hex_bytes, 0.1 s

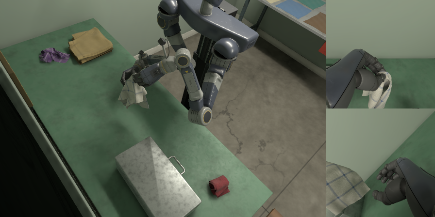R -99 1080 967, 17 6 -98, -99 0 -17, 26, tips 15 27 125, 21 68 125, 4 68 126, -12 67 121, -28 70 109. L -43 803 771, -53 72 45, 65 0 76, 0, tips 16 -48 121, 21 -59 126, 5 -57 125, -13 -53 122, -27 -54 109. Base. Camera 2041, 8 80 59, 100 -10 0

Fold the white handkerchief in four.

800800800800800800BA9800800800800800800800800800800800800800800800800800800800800800FFF800800800800800800800800800800800800800800800800800800
